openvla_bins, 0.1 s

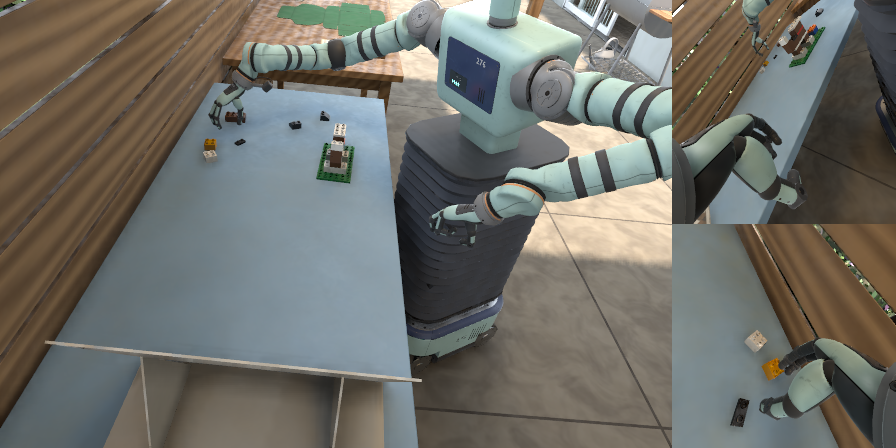R -310 -292 1285, -8 76 65, -88 25 -40, 46, tips 13 10 105, 18 68 106, 4 68 105. L 240 35 943, -9 76 64, 88 36 -31, 26, tips 14 -13 91, 13 -66 91, 5 -36 62. Base. Camera 1448, 9 -76 -65

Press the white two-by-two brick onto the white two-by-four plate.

121 139 118 128 127 126 145 128 128 128 128 128 128 128 128 128 128 128 128 128 128 128 82 128 128 128 128 128 128 128 128 128 128 128 128
